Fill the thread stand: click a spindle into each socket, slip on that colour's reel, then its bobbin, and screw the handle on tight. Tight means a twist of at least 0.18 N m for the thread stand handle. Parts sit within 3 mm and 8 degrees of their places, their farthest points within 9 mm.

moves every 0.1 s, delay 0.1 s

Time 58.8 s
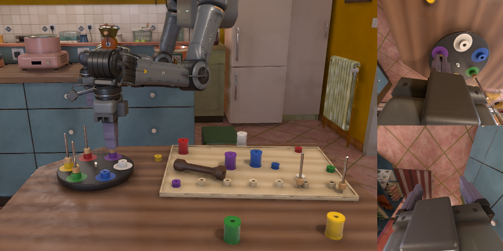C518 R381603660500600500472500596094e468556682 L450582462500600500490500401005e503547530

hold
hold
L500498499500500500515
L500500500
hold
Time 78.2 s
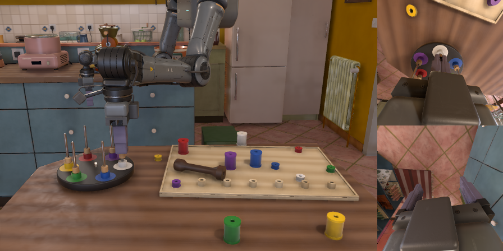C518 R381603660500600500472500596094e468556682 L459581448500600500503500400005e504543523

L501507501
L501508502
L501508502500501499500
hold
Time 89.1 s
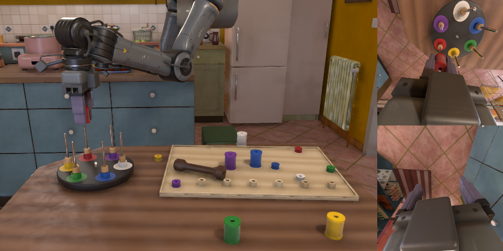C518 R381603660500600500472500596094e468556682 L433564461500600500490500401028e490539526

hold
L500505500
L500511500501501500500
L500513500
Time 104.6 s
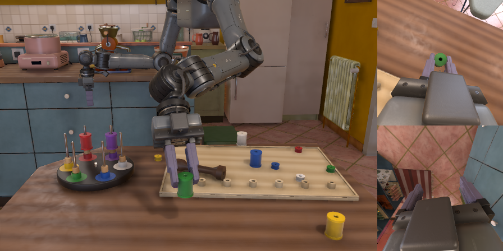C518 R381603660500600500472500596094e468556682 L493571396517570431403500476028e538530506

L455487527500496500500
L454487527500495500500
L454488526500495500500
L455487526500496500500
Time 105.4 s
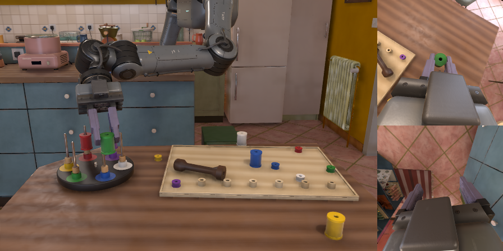C518 R381603660500600500472500596094e468556682 L455561420526569433407500464028e519527502

L457492525500497500500
L467499520
L478505513
L490505506
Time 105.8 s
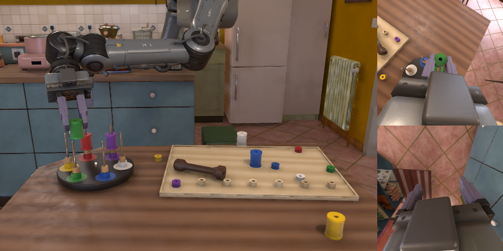C518 R380603660500600500472500596094e468556682 L437557430529569434409500459028e504523502

L497502502
hold
hold
L501505499
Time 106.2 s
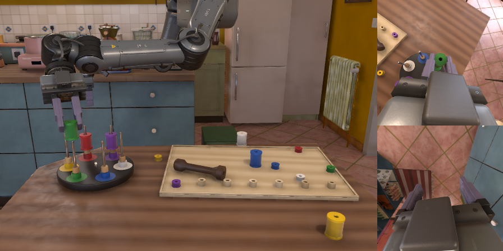C518 R381603660500600500472500596094e468556682 L435559432529569434409500460028e502523503

L501510499
L501513500
L500515500500500501500
L499523500
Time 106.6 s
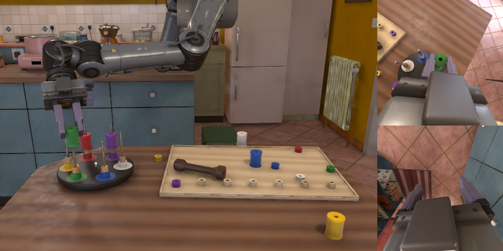C518 R381603660500600500472500596094e468556682 L435563432529569434409500460028e502524504

L500530500
L500527500
L500520500
L499511500
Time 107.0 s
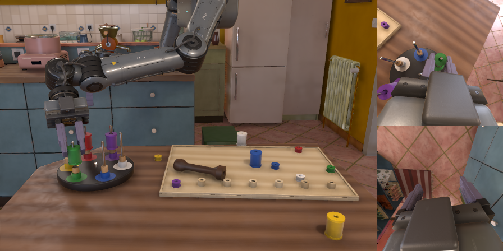C518 R381603660500600500472500596094e468556682 L435575432529570434409499460028e500527507

hold
L500500500
hold
L500500500501500500517
L500500500500500500500
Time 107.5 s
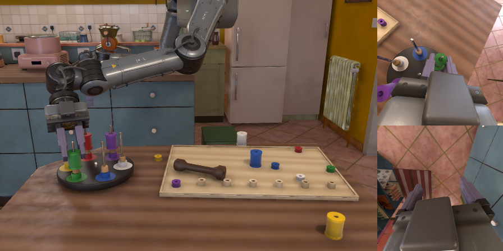C518 R381603660500600500472500596094e468556682 L435576432529570435409500460028e500527507

hold
hold
hold
hold
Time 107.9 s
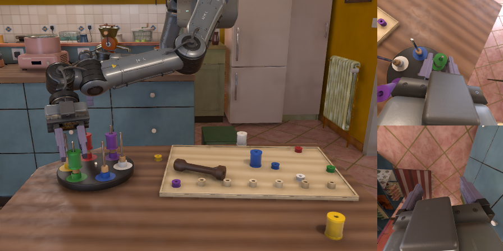C518 R381603660500600500472500596094e468556682 L435576432529570434409499460045e500527507

hold
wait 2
L500488500
L500475500
L504463500
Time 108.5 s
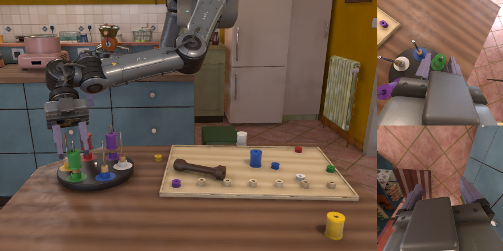C518 R381603660500600500472500596094e468556682 L435571432528570434408499460045e501526506

L510460501501499501500
L527475505502497504500
L544494509504495507500
L553505511506492510500
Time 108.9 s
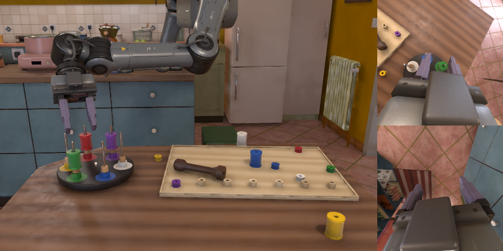C518 R380603660500600500472500596094e468556682 L446560434526574438410495456045e514529505

L552508511507490512500
L551508511507489512500
L552509511508488511500e528525529
L552509511508487511500
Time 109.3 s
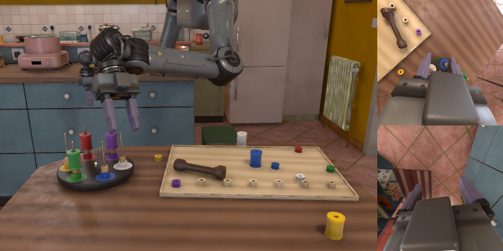C518 R381603660500600500472500596094e468556682 L469563438521584451420485441045e530540515

L552509512508487511500
L552509512508487510500
L551509512509487509500
L551508512510487509500
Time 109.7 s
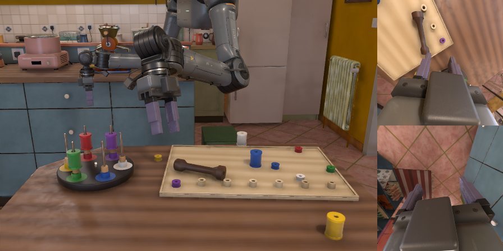C518 R381603660500600500472500596094e468556682 L490566443515592464434482427045e535547526

L550508512510487509500
L550508512509486508500
L548508511509487507500
L543507509506488506500
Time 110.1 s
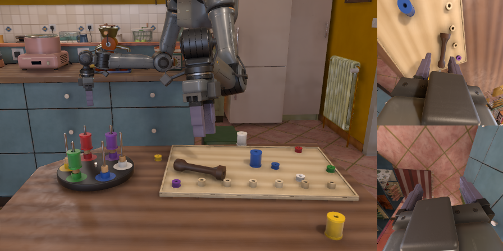C518 R381603660500600500472500596094e468556682 L515570448507598481455487412045e536553537

L537506508503490505500
L535505507502491504500
L535505507503491504500
L537509507505492503500
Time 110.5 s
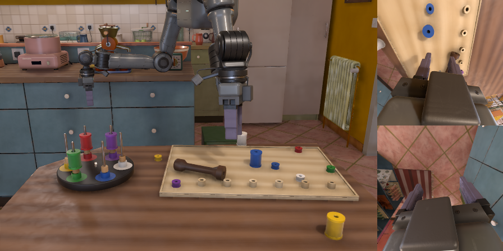C518 R381603660500600500472500596094e468556682 L530572451503599486468487406045e536554540

L536514508508493502500
L524519507509495502500
L511520504508498501500
L503513502
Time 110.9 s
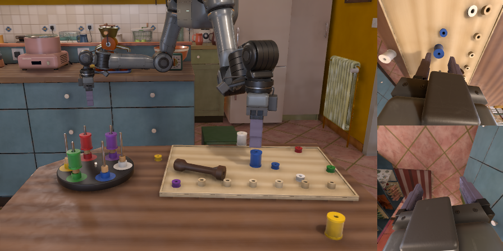C518 R381603660500600500472500596094e468556682 L543580454500600499477499403045e538553540

L500504501501500500500
hold
hold
L500510499
L500520499
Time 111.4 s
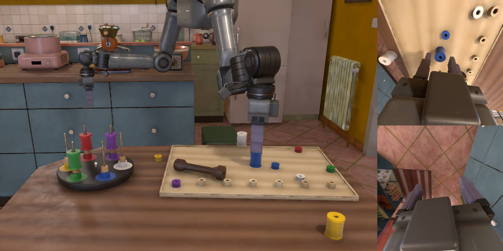C518 R381603660500600500472500596094e468556682 L543581455500600500477500403045e537553540

L500525500
L500524500500500500479
L500516500
L500506500
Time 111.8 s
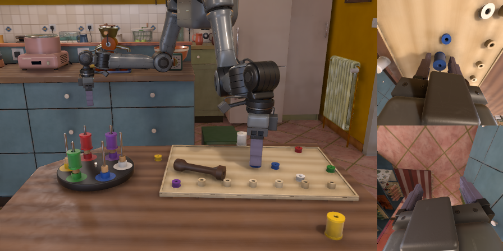C518 R381603660500600500472500596094e468556682 L543590454500600500477500403045e535554541

L500501500
hold
hold
hold
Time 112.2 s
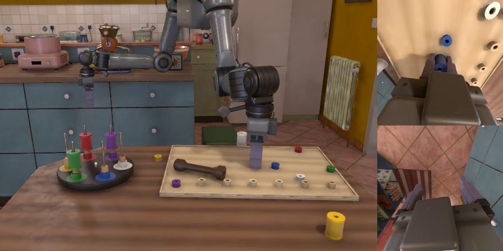C518 R381603660500600500472500596094e468556682 L543592454500600500477500403028e534555542

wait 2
L496490499
L490481497
L477477493499500499500
L463478490498500500500
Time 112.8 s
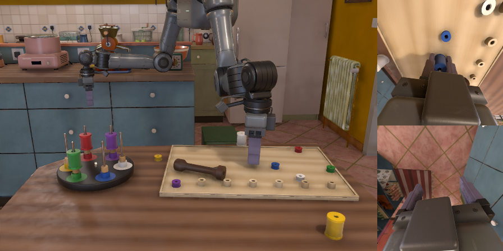C518 R381603660500600500472500596094e468556682 L540587454500600500477500403028e535554540

L454481489497501500500
L451484488496500501500
L451486487496500501500
L451487487497500501500
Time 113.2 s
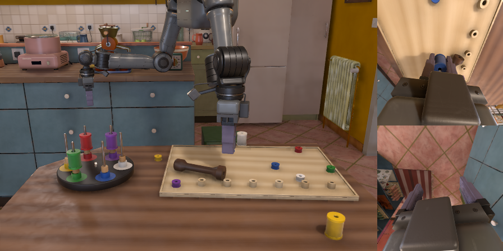C518 R381603660500600500472500596094e468556682 L519579449500600495477495403028e531552534

L451486487498500501500
L451486487499500502500
L451487488
L451487488
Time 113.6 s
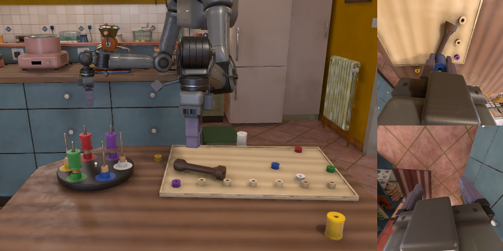C518 R381603660500600500472500596094e468556682 L500573444499600492477492403028e525549528

L451487489501500501500
L451487489502500501500
L451486489503500500500
L452486489503500499500
